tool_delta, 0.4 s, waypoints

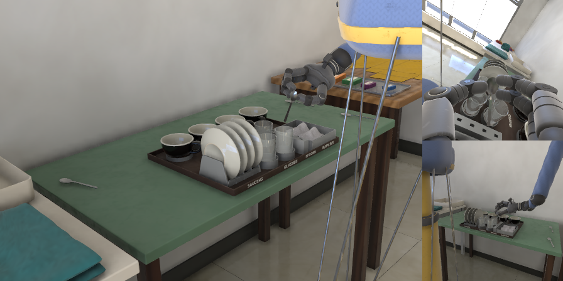R 229 425 1415, -69 23 -68, -70 -43 57, 13, tips 0 -20 158, 15 14 159, -15 16 160. Base. Camera 618, -2 37 93, 100 5 0

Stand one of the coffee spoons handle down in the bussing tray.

R480486495496518547487t500503499i500498499m500497499
